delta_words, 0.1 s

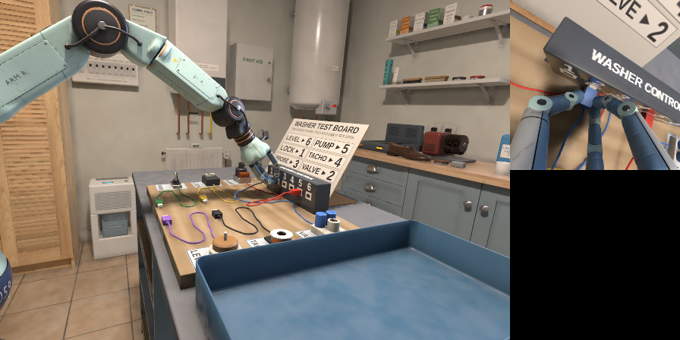R 64 213 866, 56 81 20, 41 -5 -91, 9, tips 0 -27 145, 4 2 145, -5 2 147. Base. Camera 1116, 1 21 98, 100 -5 0

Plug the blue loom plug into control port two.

R right 10 down 2 away 4 tipaway 0 open 23t500529484i466481466m535480463 B500500500
